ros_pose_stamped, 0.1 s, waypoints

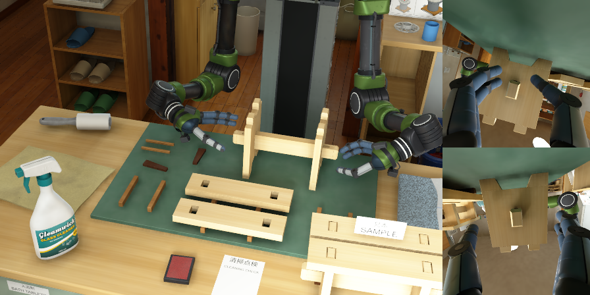R 494 -121 106, 0 98 -21, -100 0 0, 126, tips 0 -75 146, 12 73 147, -12 74 147. L 497 216 75, -16 -88 -45, 98 -9 -17, 47, tips 0 33 145, 12 -32 146, -12 -32 146. Base. Camera 1877 193 1058, -79 -19 -58, -24 97 2
right_pose: {position: {x: 0.4937, y: -0.1209, z: 0.1055}, orientation: {x: -0.551, y: 0.549, z: 0.446, w: 0.443}}
right_gripper: {position: 0.1261}
right_thumb: {thumb_x: 0.0000, thumb_y: -0.0750, thumb_z: 0.1458}
right_index: {index_x: 0.0115, index_y: 0.0732, index_z: 0.1471}
right_middle: {middle_x: -0.0115, middle_y: 0.0737, middle_z: 0.1470}
left_pose: {position: {x: 0.4972, y: 0.2164, z: 0.0748}, orientation: {x: 0.599, y: 0.607, z: -0.432, w: 0.293}}
left_gripper: {position: 0.0474}
left_thumb: {thumb_x: 0.0000, thumb_y: 0.0329, thumb_z: 0.1450}
left_index: {index_x: 0.0115, index_y: -0.0316, index_z: 0.1464}
left_middle: {middle_x: -0.0115, middle_y: -0.0317, middle_z: 0.1464}
base: {forward: 0.0000, left: 0.0000, turn_left: 0.000}

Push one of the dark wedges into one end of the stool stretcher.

right_pose: {position: {x: 0.4934, y: -0.1202, z: 0.1059}, orientation: {x: -0.551, y: 0.549, z: 0.446, w: 0.443}}
right_thumb: {thumb_x: 0.0000, thumb_y: -0.0710, thumb_z: 0.1459}
right_index: {index_x: 0.0115, index_y: 0.0699, index_z: 0.1470}
right_middle: {middle_x: -0.0115, middle_y: 0.0698, middle_z: 0.1469}
left_pose: {position: {x: 0.4973, y: 0.2164, z: 0.0747}, orientation: {x: 0.599, y: 0.605, z: -0.433, w: 0.296}}
left_gripper: {position: 0.0441}
left_thumb: {thumb_x: 0.0000, thumb_y: 0.0289, thumb_z: 0.1450}
left_index: {index_x: 0.0115, index_y: -0.0277, index_z: 0.1464}
left_middle: {middle_x: -0.0115, middle_y: -0.0275, middle_z: 0.1464}
base: {forward: 0.0000, left: -0.0003, turn_left: 0.000}
